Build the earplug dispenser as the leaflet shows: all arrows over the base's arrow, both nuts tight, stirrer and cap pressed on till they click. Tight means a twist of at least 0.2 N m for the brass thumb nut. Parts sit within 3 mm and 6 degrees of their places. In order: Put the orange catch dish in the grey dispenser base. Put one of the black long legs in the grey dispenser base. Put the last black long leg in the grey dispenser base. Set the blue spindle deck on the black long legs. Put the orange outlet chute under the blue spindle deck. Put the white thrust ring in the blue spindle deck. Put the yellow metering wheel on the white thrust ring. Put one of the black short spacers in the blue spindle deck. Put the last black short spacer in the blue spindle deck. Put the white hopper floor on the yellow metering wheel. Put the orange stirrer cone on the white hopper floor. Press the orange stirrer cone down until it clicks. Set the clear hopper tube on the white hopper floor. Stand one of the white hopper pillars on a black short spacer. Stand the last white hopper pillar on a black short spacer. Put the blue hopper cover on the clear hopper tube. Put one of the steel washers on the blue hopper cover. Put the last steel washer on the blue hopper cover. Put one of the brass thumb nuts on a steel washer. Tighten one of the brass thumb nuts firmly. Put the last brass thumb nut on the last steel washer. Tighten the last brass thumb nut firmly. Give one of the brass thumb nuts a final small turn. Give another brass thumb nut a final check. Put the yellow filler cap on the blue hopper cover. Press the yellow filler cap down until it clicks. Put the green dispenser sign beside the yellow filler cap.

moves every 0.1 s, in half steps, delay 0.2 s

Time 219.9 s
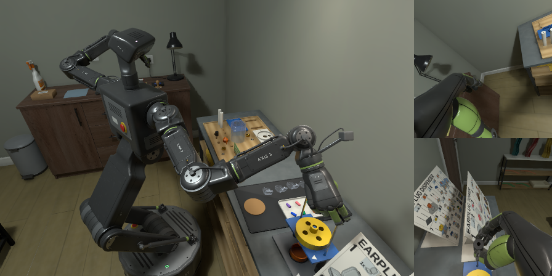C534 R585634351552585496485504401013t514530624i524558626m506558626r490543556l478541551e493621369 L393612617500600500427500432096t515512623i521394624m504394625r487393622l472396602e321595560

R502498502505500503500
R502500502504500501500
R500504502
R500508502
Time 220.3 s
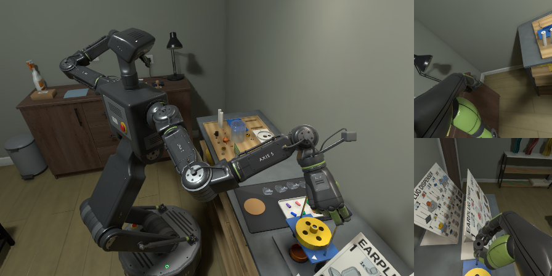C534 R585634351550586498485507401013t514530624i524558626m506558626r490543556l478541551e494620370 L393612617500600500427500432096t515512623i521394624m504394625r487393622l472396602e321595560

R500508502
R501508504
R501510504
R500510502
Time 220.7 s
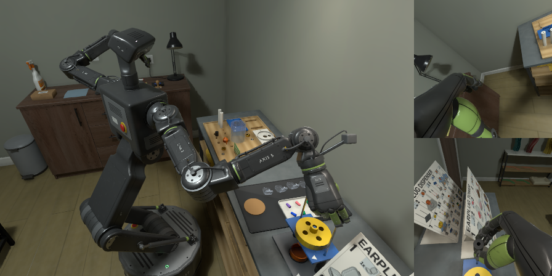C534 R585636351551586499485508401013t514530624i524558626m506558626r490543556l478541551e493621370 L393612617500600500427500432096t515512623i521394624m504394625r487393622l472396602e321595560

R500508502
R500508502
R500508502t504513496
R500506502
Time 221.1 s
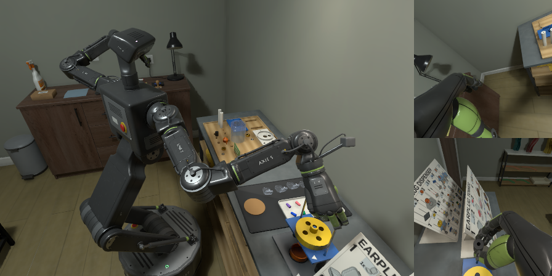C534 R585639351551586499485508401013t514530624i524558626m506558626r490543556l478541551e493621369 L393612617500600500427500432096t515512623i521394624m504394625r487393622l472396602e321595560

hold
hold
R500500502
R501510504498500500500
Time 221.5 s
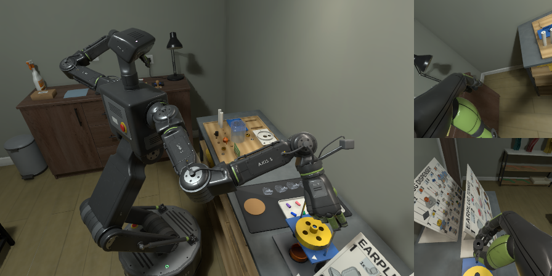C534 R585640351551586499485508401013t515530624i524558626m506558626r490543556l478541551e492621369 L393612617500600500427500432096t515512623i521394624m504394625r487393622l472396602e321595560

R501522504
R502536502
R502548502
R500562502
